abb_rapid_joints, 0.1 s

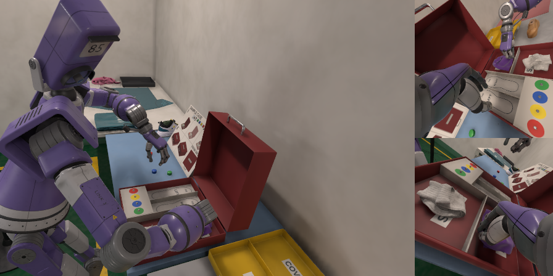R joints 49 49 -50 88 90 -64 -68, 419 -190 27, -1 -1 -100, 5 100 -1, 0, tips 16 41 123, 24 53 125, 6 51 123, -10 42 59. L joints 75 60 -73 139 48 -65 40, 363 98 194, 0 0 -100, -77 64 0, 34, tips 15 -22 124, 24 -71 125, 7 -72 125, -10 -40 66. Torso joints 494. Base. Camera 137 -867 806, 39 81 -44, 92 -39 10
T_ROB_R: MoveAbsJ [49.5,48.5,-50.3,88.2,90.2,-63.6,-68.2], vmax, fine, tool0;
T_ROB_R: g_MoveTo 0.0;
T_ROB_R: Set_thumb [16.2,41.1,122.6];
T_ROB_R: Set_index [24.0,53.0,125.4];
T_ROB_R: Set_middle [6.2,51.2,123.4];
T_ROB_R: Set_ring [-10.0,42.2,59.0];
T_ROB_L: MoveAbsJ [75.1,60.1,-72.8,139.1,48.5,-64.8,40.4], vmax, fine, tool0;
T_ROB_L: g_MoveTo 33.9;
T_ROB_L: Set_thumb [15.0,-22.4,124.2];
T_ROB_L: Set_index [23.7,-71.1,125.1];
T_ROB_L: Set_middle [6.7,-71.5,125.1];
T_ROB_L: Set_ring [-10.2,-40.2,66.3];
Set_torso [493.9];
Set_base [0.0,0.0,0.0];

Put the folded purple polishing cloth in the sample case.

T_ROB_R: MoveAbsJ [49.5,48.6,-50.2,88.1,90.3,-63.7,-68.5], vmax, fine, tool0;
T_ROB_R: g_MoveTo 33.2;
T_ROB_R: Set_thumb [15.3,21.7,124.0];
T_ROB_R: Set_index [24.0,71.8,125.4];
T_ROB_R: Set_middle [6.2,70.4,125.1];
T_ROB_R: Set_ring [-10.0,41.2,63.9];
T_ROB_L: g_MoveTo 33.6;
T_ROB_L: Set_thumb [15.2,-22.1,124.4];
T_ROB_L: Set_index [23.8,-70.6,125.6];
T_ROB_L: Set_ring [-10.2,-40.2,66.4];
Set_base [-0.1,0.2,0.0];
